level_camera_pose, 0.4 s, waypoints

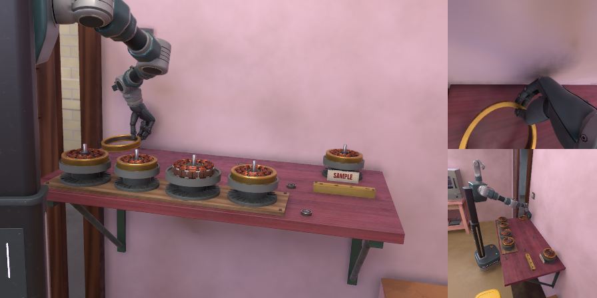R -314 421 1836, -19 97 -18, 70 26 67, 6, tips 15 33 125, 24 53 125, 5 55 123, -10 40 60, -21 39 54. Base. Camera 478, 1 24 97, 100 -4 0
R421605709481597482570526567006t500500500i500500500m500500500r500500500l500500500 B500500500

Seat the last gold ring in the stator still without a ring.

R434596691479596480569529566000t503527489i497490495m500492496r500501498l500501498 B500499500
